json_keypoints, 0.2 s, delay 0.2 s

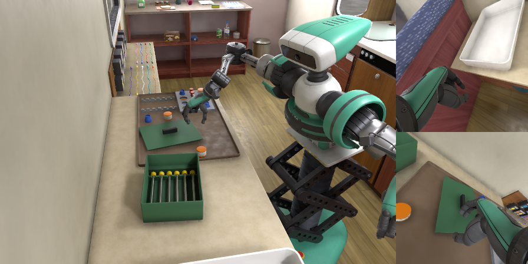R 476 -257 83, -1 0 -100, 92 -39 -1, 49, tips 15 15 124, 23 79 125, 6 79 125, -10 41 66, -21 39 60. L 308 549 204, 0 0 -100, -78 -63 0, 4, tips 15 -33 124, 16 -61 125, 6 -43 74, -10 -40 66, -21 -39 60. Base. Camera 870 850 779, -29 -79 -54, -94 34 0
{"right": {"points": [476.6, -257.7, 203.5, 444.1, -243.8, 83.7, 507.6, -270.9, 83.3], "thumb": [14.8, 14.7, 124.2], "index": [23.5, 79.0, 124.9], "middle": [6.3, 78.6, 125.1], "ring": [-10.1, 40.5, 66.4], "little": [-21.1, 39.0, 59.8]}, "left": {"points": [307.7, 548.7, 324.3, 298.6, 541.1, 204.3, 317.6, 556.4, 204.4], "thumb": [15.0, -32.6, 124.3], "index": [15.9, -60.7, 125.3], "middle": [6.1, -43.4, 74.1], "ring": [-10.0, -40.3, 66.5], "little": [-21.1, -39.4, 59.5]}, "base": [0.0, 0.0, 0.000]}

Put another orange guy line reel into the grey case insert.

{"right": {"points": [496.6, -161.3, 202.3, 462.5, -152.1, 82.5, 529.4, -169.0, 82.1], "thumb": [15.0, 13.9, 124.2], "middle": [6.3, 78.7, 125.0], "ring": [-10.1, 40.5, 65.9], "little": [-20.7, 39.0, 60.0]}, "left": {"points": [307.5, 548.9, 324.3, 298.6, 541.3, 204.2, 317.3, 556.4, 204.3], "thumb": [15.5, -33.3, 124.3], "index": [15.8, -60.6, 125.2], "middle": [6.1, -43.5, 74.2], "ring": [-10.1, -40.3, 66.4], "little": [-20.7, -39.4, 59.7]}, "base": [0.1, -0.3, 0.000]}
